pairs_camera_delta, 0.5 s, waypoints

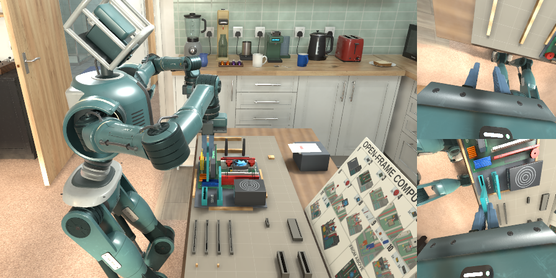R -2 40 1043, 0 91 42, 100 1 -1, 6. L -66 -125 1497, 0 91 42, -2 42 -91, 31. Base. Camera 683, 0 -91 -42

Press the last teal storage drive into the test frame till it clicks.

R: position x=-11 y=+50 z=+42 rotation rx=+0.4 ry=+0.0 rz=+0.2 grip=-6 | L: position x=+0 y=+0 z=+0 rotation rx=+0.0 ry=+0.0 rz=+0.1
